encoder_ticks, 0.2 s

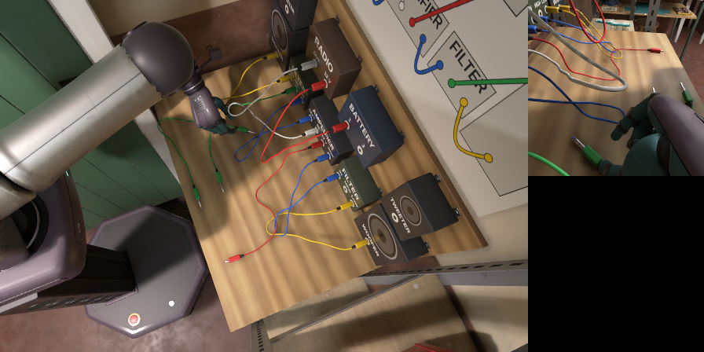R joints -16 81 37 82 94 -85 30, 511 179 52, 52 -15 -84, -28 -96 0, 15, tips 15 26 124, 15 68 125, 6 44 74, -10 40 66, -21 39 59. Torso joints 839. Base. Camera 404 -233 892, 15 27 -95, 92 -38 4
1866,2975,2469,2978,3118,1080,2385,15,15,26,124,15,68,125,6,44,74,-10,40,66,-21,39,59,839,0,0,2048

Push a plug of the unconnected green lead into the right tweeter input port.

1860,3017,2456,2902,3116,1086,2363,15,16,26,124,15,68,125,6,43,73,-10,40,66,-21,39,59,839,0,0,2048
